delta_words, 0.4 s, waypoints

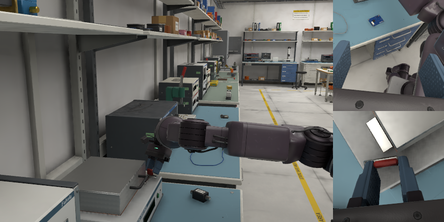R -57 516 1244, -33 82 -47, -82 0 57, 28. L 465 130 599, -60 49 63, 71 -3 70, 94. Camera 1467, 0 21 98, 100 0 0

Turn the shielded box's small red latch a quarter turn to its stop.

R left 4 up 1 away 3 ccw 17 tipleft 1 close 28 L right 0
